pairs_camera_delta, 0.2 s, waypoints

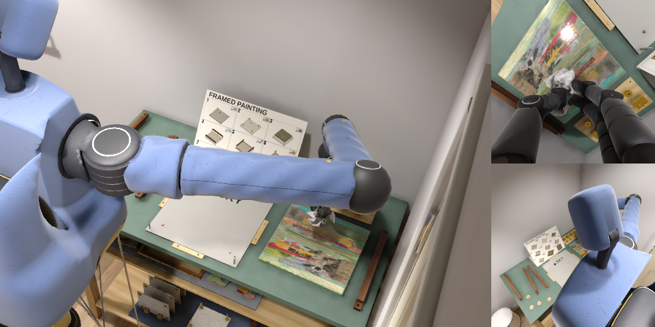R 250 156 1885, -4 72 69, -23 -68 69, 0, tips 0 -10 177, 15 3 178, -15 4 178. Base. Camera 1571, 5 -72 -70

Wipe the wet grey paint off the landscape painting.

position x=-53 y=-20 z=+25 rotation rx=-0.1 ry=+1.0 rz=+1.1 thumb thumb_x=+0 thumb_y=+21 thumb_z=-10 index index_x=+0 index_y=-15 index_z=-8 middle middle_x=+0 middle_y=-17 middle_z=-8 | base forward=+0 left=+0 turn_left=+0.0
